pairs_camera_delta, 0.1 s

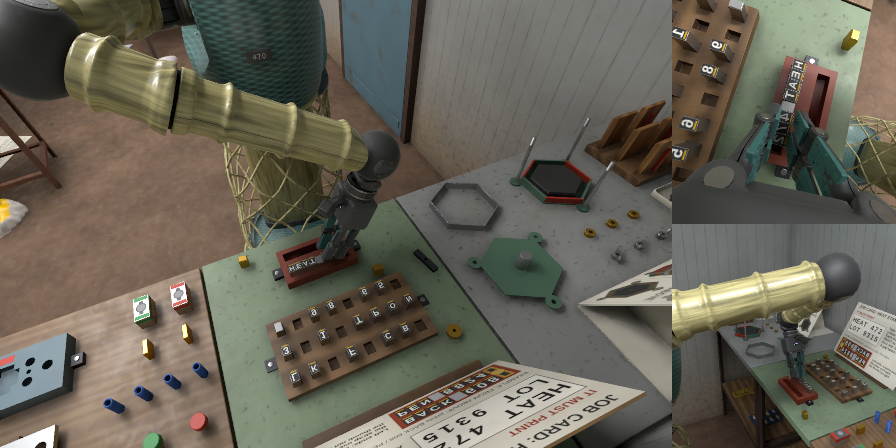R -7 49 770, -33 73 60, -38 -68 62, 19. Base. Camera 1529, -6 -65 -76

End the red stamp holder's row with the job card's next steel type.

position x=+0 y=+0 z=+0 grip=+11 | base forward=+0 left=+0 turn_left=+0.0
